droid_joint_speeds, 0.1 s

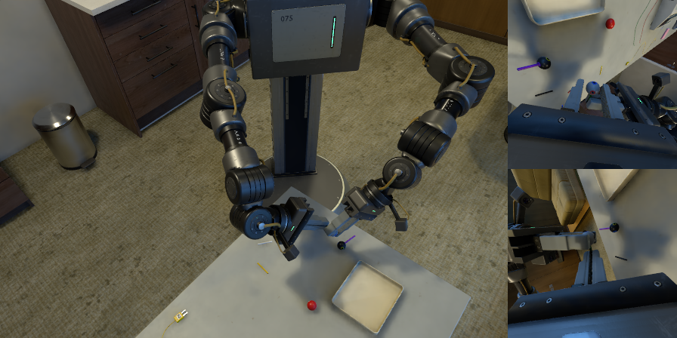R joints 87 4 -111 25 -50 73 -67, 669 -36 110, -22 82 -53, 27 -47 -84, 3. L joints 85 16 -92 66 -41 15 -10, 691 -11 108, 21 -71 -68, 34 -60 73, 31. Torso joints 673. Camera 1158 -176 868, -67 -2 -74, 5 100 -7

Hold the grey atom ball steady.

[0.00, 0.00, -0.01, -0.01, 0.01, 0.01, 0.01, 1.00, -0.01, 0.07, -0.01, 0.61, 0.07, -1.13, 0.33, 0.72, 0.000]
